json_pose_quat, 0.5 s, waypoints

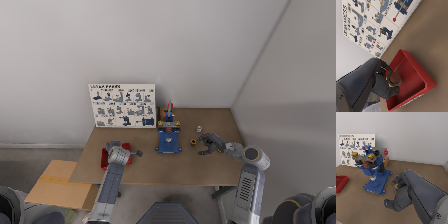R 394 -156 172, 0 64 -77, 100 -1 -1, 29, tips 15 16 124, 15 77 126, 6 43 74, -10 40 66, -21 39 60. L 410 302 46, -10 42 -90, -97 -25 -1, 27, tips 17 -19 124, 16 -76 125, 6 -45 63, -10 -43 56, -22 -42 51. Base. Head 0 49. Camera 110 0 752, 66 0 -75, 0 -100 0
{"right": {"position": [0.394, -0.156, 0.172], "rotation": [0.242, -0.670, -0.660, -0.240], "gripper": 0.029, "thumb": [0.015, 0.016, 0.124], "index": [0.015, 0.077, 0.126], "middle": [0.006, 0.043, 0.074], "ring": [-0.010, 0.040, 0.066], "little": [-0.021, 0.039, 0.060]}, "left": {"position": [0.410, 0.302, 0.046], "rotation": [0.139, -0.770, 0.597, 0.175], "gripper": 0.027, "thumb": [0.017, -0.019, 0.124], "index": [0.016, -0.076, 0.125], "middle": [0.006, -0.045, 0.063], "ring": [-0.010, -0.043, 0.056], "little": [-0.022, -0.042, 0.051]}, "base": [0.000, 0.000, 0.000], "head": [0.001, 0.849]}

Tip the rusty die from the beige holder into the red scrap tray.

{"right": {"ring": [-0.011, 0.040, 0.065], "little": [-0.020, 0.039, 0.060]}, "left": {"rotation": [0.163, -0.762, 0.591, 0.209], "gripper": 0.012, "thumb": [0.019, -0.045, 0.117], "index": [0.018, -0.050, 0.118], "middle": [0.006, -0.045, 0.062], "ring": [-0.010, -0.042, 0.056], "little": [-0.021, -0.042, 0.051]}}
